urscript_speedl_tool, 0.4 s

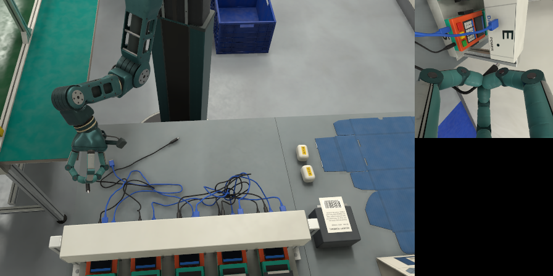R -298 879 381, -4 55 -83, -59 -69 -43, 1, tips 0 -10 137, 5 3 134, -9 5 137. Base. Camera 1086, 4 85 52, 100 -4 0

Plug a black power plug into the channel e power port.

speedl(in_tool([0.005, -0.001, 0.074, 0.36, -0.21, 0.54]), a=5)
rq_move(255)
set_thumb([0.000, -0.002, 0.003])
set_index([0.002, 0.002, 0.003])
set_middle([-0.002, 0.002, 0.003])
set_base([0.000, 0.000, 0.000])
